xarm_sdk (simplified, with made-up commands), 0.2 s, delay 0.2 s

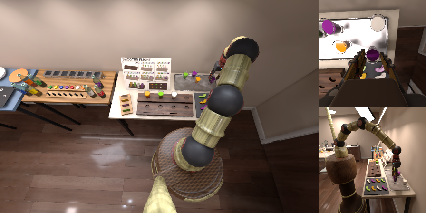R 516 -548 129, 1 -1 -100, -40 -92 0, 48. Camera 37 157 1021, 40 -16 -90, -37 -93 0
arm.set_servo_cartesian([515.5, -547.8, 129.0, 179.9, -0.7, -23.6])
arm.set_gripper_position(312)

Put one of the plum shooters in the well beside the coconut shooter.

arm.set_servo_cartesian([494.3, -439.2, 162.0, 180.1, -0.3, -23.5])
arm.set_gripper_position(282)
